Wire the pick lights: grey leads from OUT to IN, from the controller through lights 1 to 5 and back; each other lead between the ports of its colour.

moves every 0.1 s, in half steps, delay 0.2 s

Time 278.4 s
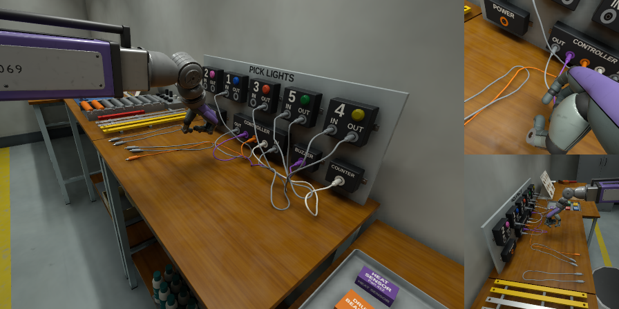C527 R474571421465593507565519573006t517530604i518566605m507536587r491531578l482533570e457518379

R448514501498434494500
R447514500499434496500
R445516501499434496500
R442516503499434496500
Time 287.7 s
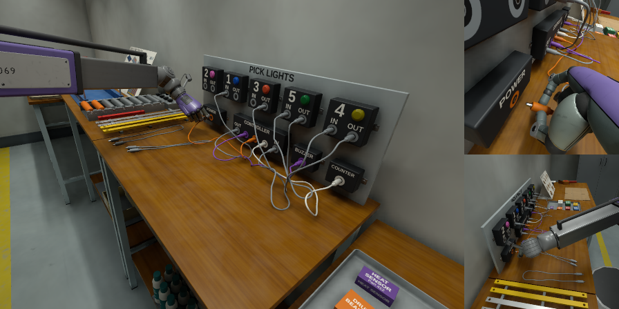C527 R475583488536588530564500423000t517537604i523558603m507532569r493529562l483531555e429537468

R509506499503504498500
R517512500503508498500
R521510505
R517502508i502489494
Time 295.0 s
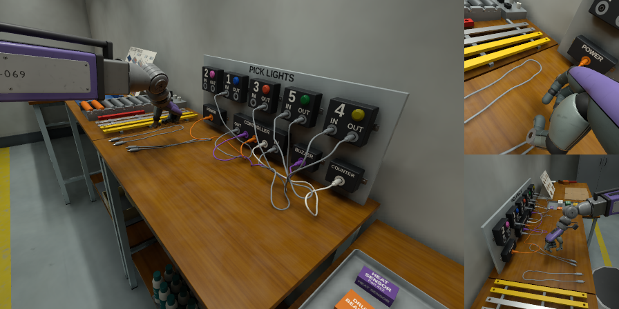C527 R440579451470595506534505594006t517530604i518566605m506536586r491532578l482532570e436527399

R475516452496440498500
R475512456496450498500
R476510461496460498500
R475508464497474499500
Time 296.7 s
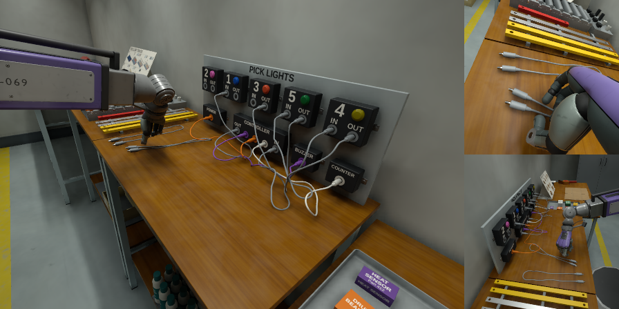C527 R430587434478596484469509595006t517530604i518566605m506536586r491532578l482532570e439533397

R497524499500486500500
R497528499500492500500
R499528498
R499526498
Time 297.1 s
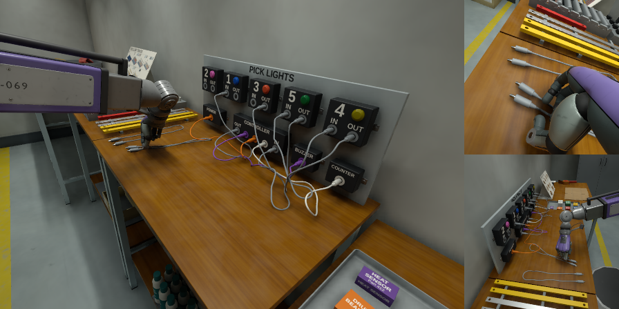C527 R430592435481596481457509590006t517530604i518566605m506536586r491532578l482532570e441537401

R493518504
R486506512
R478502507
R477500498
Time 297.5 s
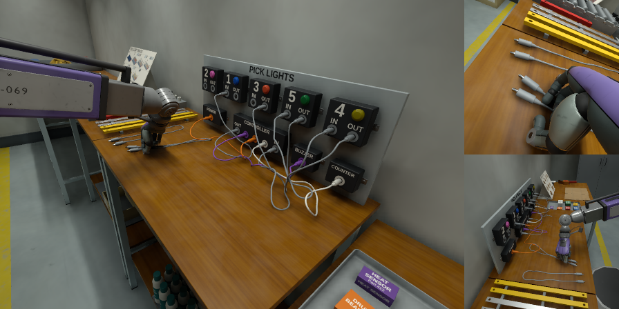C527 R429596436481596481456509590005t517530604i518564603m506536586r491532578l482532570e440540402

R477500491i499503502
R479500487
R481504486i499504503
R485508486i499504503
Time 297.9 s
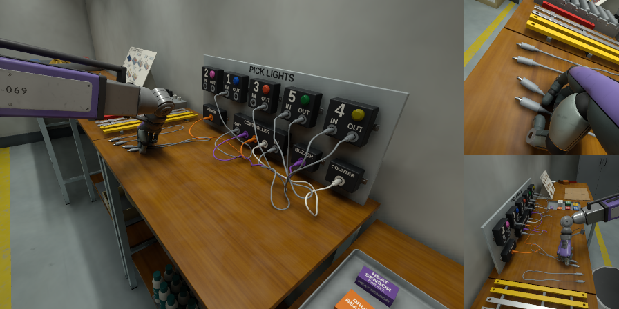C527 R425597436481596481457509590005t517530604i518563603m506536586r491532578l482532570e436540401

hold
Rt500503500i500499502
Rt500505500i500497501
R498508494
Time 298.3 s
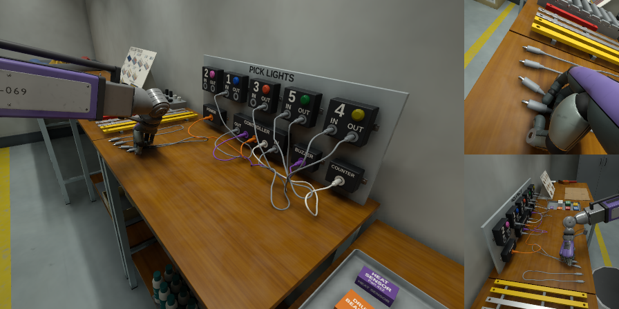C527 R423597434481596482457508590005t517530604i518563603m506536586r491532578l482532570e435540400

Rt500504500i500497501
Ri500497501
Rt501502499i500497500
Rt502514493i502487493m500499497r500499496l501499498
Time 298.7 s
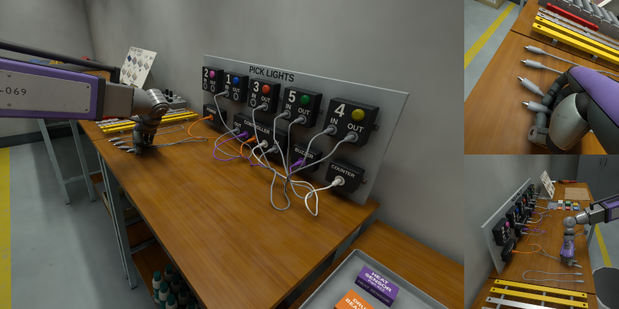C527 R422597434481596482457508590000t517534603i519559603m506536586r491532578l482532570e435540399

Rt504524485i505480485m500498496l502499496
Rt504526482i505478482m500498496r500499496
Rt504526482m501498496r500499496l502500496
Rm501498496r500499496l501499496
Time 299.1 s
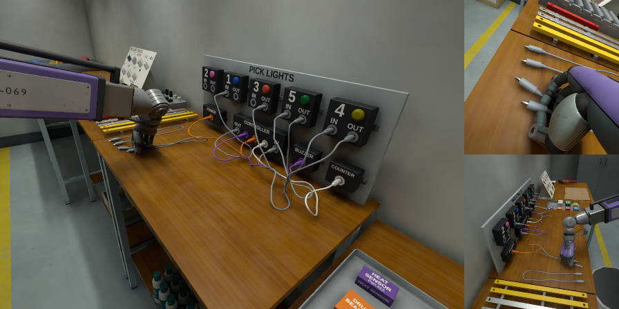C527 R423597434481596481457509590000t517536603i521556602m506535583r491531575l483531567e435540399

Rt504526481i505479483m500499496r500499496
Rm500499496r500499496l501499496
Rm500499496r500499496l501500496
Ri505478482m500499496r500499496
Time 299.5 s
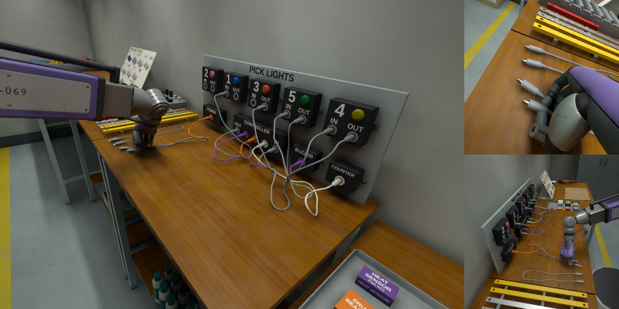C527 R423597434481596481457509590000t517537603i519557602m507533579r492530572l483530562e435540399

Rm500499496r500499496l500500498
Rt504526480m500499496r500500496l500501498
hold
Rm500500497r500500496
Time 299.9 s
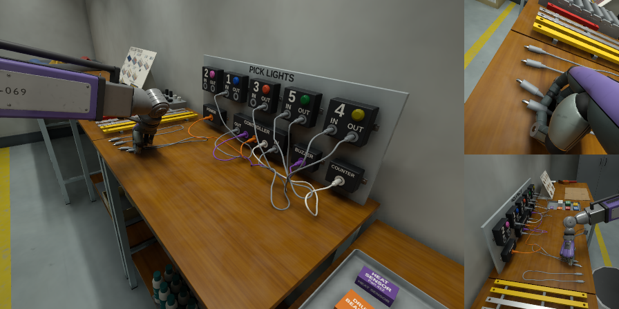C527 R423597434481596481457509590000t517537604i520557602m507532574r492529567l483530558e435540399

R500504500
R500488500
R500470500500502500500
R504446502500514500500t505525480i505479483m500500499
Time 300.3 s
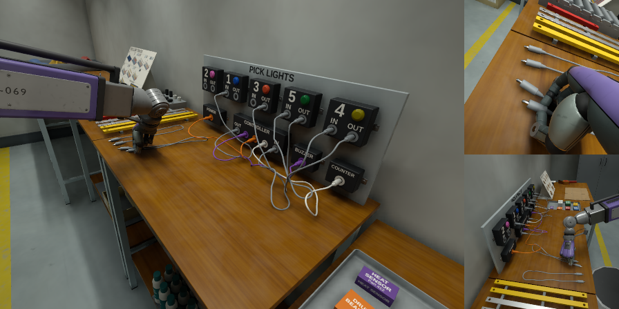C527 R423596434481596481457509590000t516537604i520557602m507532571r492529565l483531557e434540399

R511430505498528501500t505521483i504482486m500500498r500500497l500500499
R523420509498544504500t504517487i503485490m500500497l500500498
R535416513498552504500t503513491i502488493m500500498
R552420516498558504500t503516488i503486491m501500500l501500500
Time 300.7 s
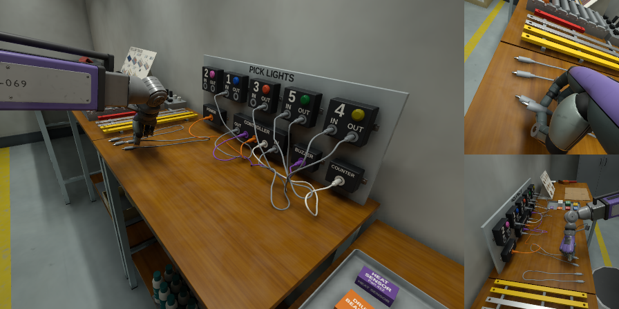C527 R424585435477596484471510595000t517537605i519557602m507532569r492528563l483531555e434530397

R562428516499560503500t503519486i503483488m500500501l501500501
R571440512499562503500t504521484i504481485r499500500l501500502
R575450507499562503500t504524482i505479483
R577462503499562503500t504526479i505478480
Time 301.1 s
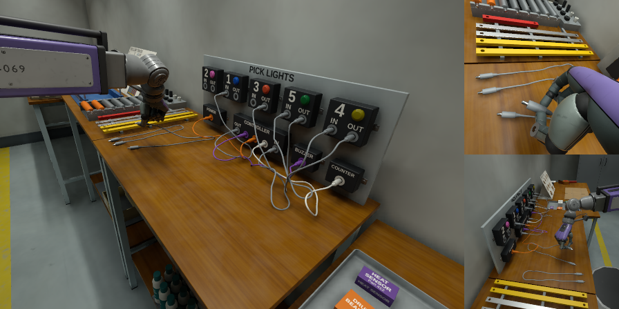C527 R435570439470595493510510599000t517537605i520557603m507532569r492528563l483531555e436519394

R580470501502562503500t505527478i506477480
R578476498504562502500
R575478497504564502500
R572480495503564501500
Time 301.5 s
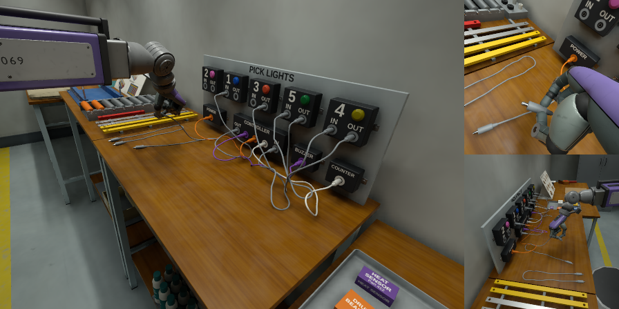C527 R450564440467594507549511587000t516537605i519556603m507532569r492528563l483531556e440514391

R569482492503564501500
R568482490504562499500
R567482489506564498500
R565480485506564498500
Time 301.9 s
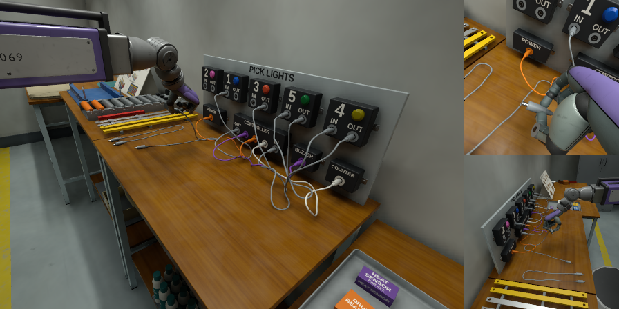C527 R464560440472593522580510559000t516537605i519556603m507532569r492528563l483531556e442512390

R561480483506564498500
R561480483505564497500
R560482481504564495500
R560482481504564495500
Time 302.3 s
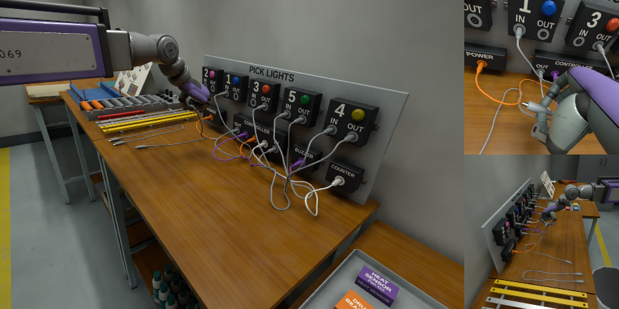C527 R476556438484592536597508521000t516537605i519556603m507532569r492528563l483531556e442509391

R560480481504564495500
R561482483503564493500
R563484486503564493500
R564488491502564492500
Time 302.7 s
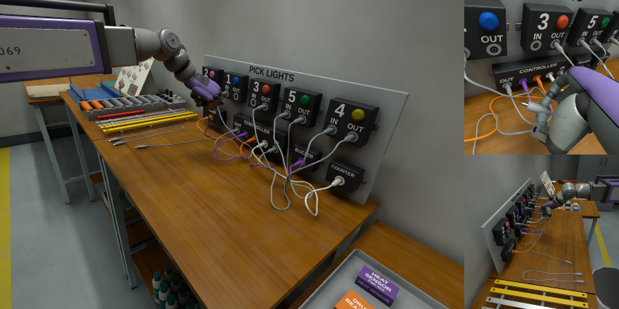C527 R489553435503591541598506479000t516537605i519556603m507532569r492528563l483531556e444507397

R565490497502564492500
R562494506499558491500
R559498516500554493500
R553502522498544494500
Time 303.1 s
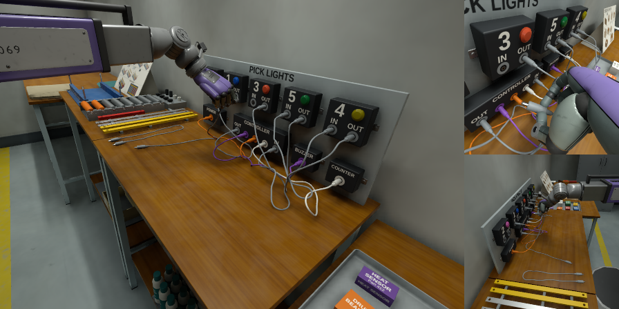C527 R502551434524590537581502442000t516537605i519556603m507532569r492528563l483531556e450507409

R547504526499536496500
R538504525
R532504522499510498500t505523481i505480483
R519502511500502500500t505522483i505481485
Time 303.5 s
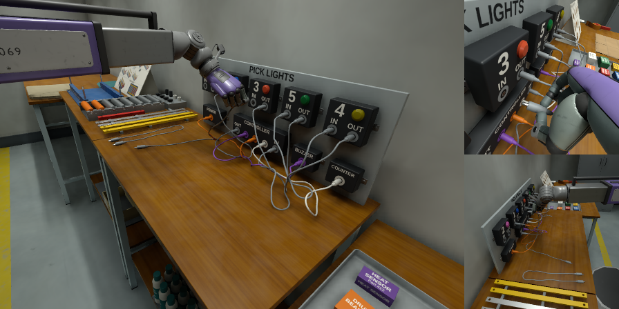C527 R512551439535589529565500424000t516537605i519556603m507532569r492528563l483531556e459509423

Rt504519486i504484488l501500500
Rt503514490i503488492m500500499r500500498
Rt503513491r500500499
Rm500501500l500500501
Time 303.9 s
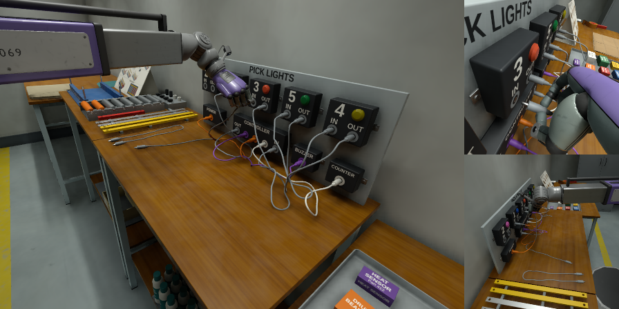C527 R514552441535589529564500423000t516537605i519557603m507532569r492528563l483531555e461509425

hold
hold
hold
hold
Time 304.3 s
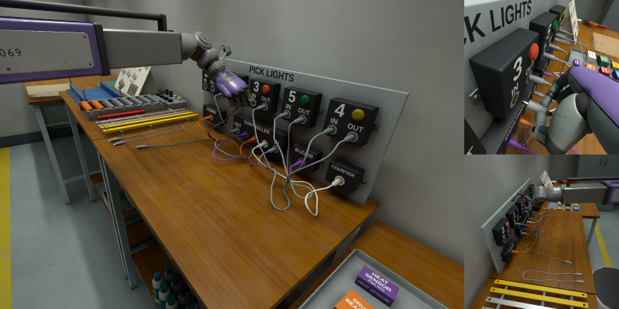C527 R514552441535589529564500423000t517536605i519557603m507532569r492528563l482531556e461509425

R502498499498500504500
R506500501494500509500
R507500503
R509500503
R508498504
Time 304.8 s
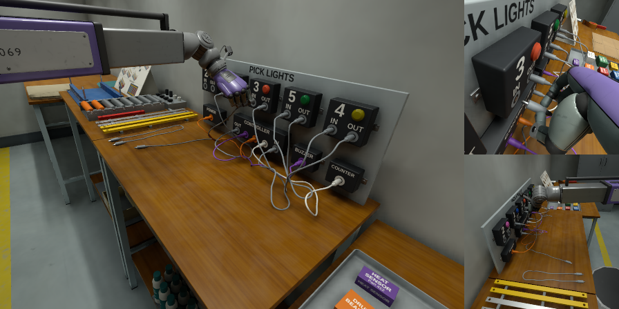C527 R515552442532591527564500423000t517536605i519557603m507532570r492528563l482531556e464508427

R508496504
R507496503
R506496501
R503496501
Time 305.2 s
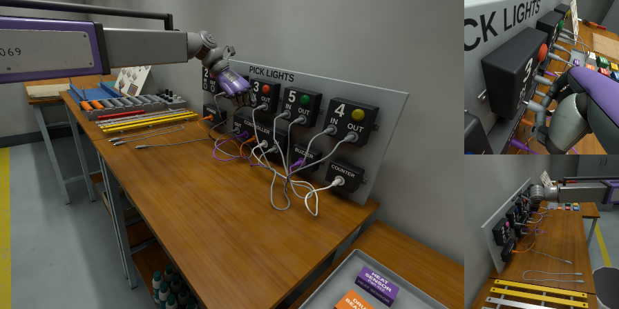C527 R516552443532591526564500423000t517536605i519557603m507532570r492528563l482531556e465508428

R504494502t502517489i503485490l501500501
R504494502t503519487i504483488
R507494503t504521484i505481485
R507498507t505524482i505480483r500501499
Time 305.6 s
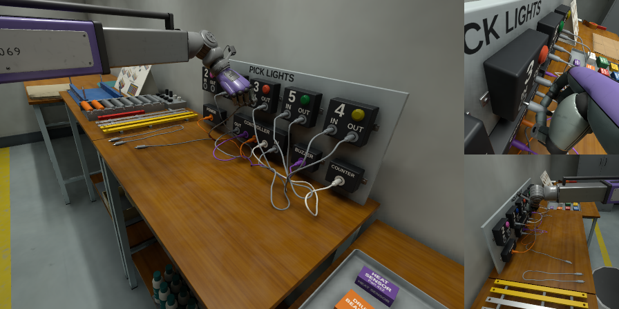C527 R517552443532591526564500423000t515537605i519557603m507532570r492528563l483531556e465508429

R509500510t506526480i506478481
R513500513t507526478i506477479
R516500516t508526479
R516502516t509526479i506477480
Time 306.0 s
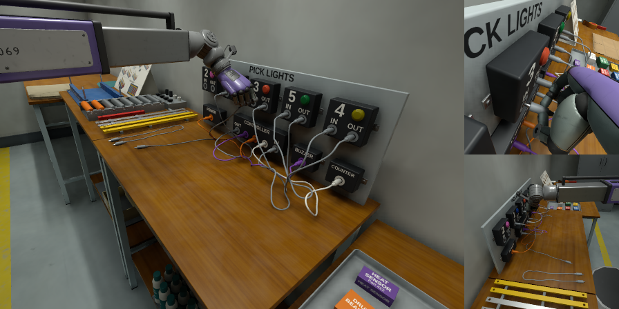C527 R517552443532591526564500423000t513538604i519557603m507532570r492529563l483531556e466508429

R514502517
hold
hold
R507502507498500501500
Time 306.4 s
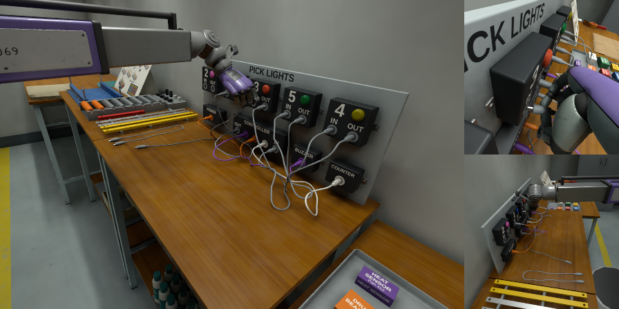C527 R519552445532591527564500423000t508539603i520556603m507533570r492529563l483531556e467508431

R503500501
hold
Rt516521484i504482483
Rt516517488i503485487m500499499r500500498l501500499
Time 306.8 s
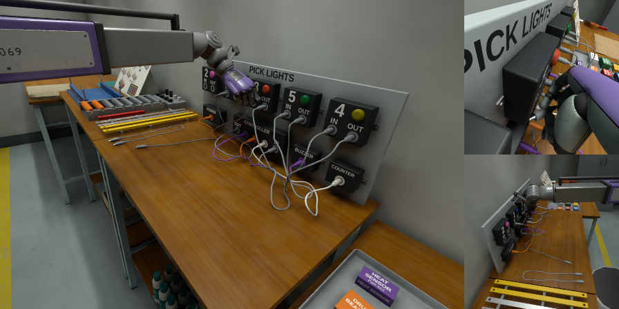C527 R519552446532591526564500423000t505541602i520554603m507533570r492529563l483531556e468508432

Rt516513491i503488490m500499498r500499498
Rt516510494i502491493m500499499
Rt515511492i502489491r499500499l500500501
R502498499t516514490i504486489m500501501
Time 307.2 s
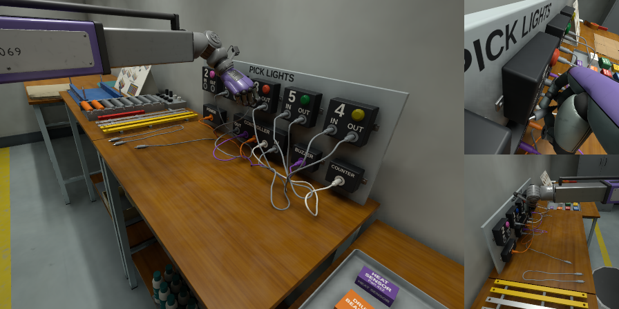C527 R519552446532591526564500423000t505540603i519555603m507532568r493528562l483531555e468508431

Rt516517487i504484486r499501500
R499498496t517520484i505481483l501500502
R493498490t517523481i506480481
R484498484502500496500t517524480i506479480
